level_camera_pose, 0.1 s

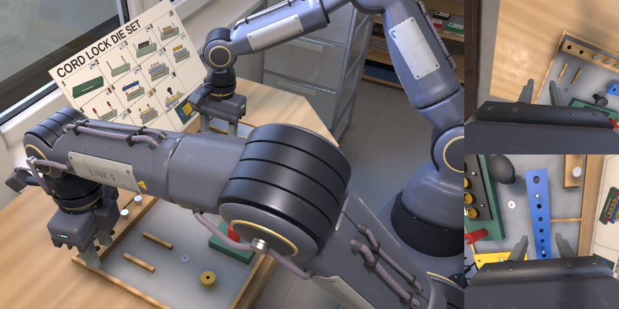R -32 659 781, -4 99 -10, -89 1 45, 57. L -210 579 417, 0 100 0, 25 0 97, 32. Base. Camera 740, 0 67 74, 100 0 0
R492665445496599490411501545057 L447645354500600500525500597032 B500500500

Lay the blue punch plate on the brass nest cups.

R492667445496600491410500544057
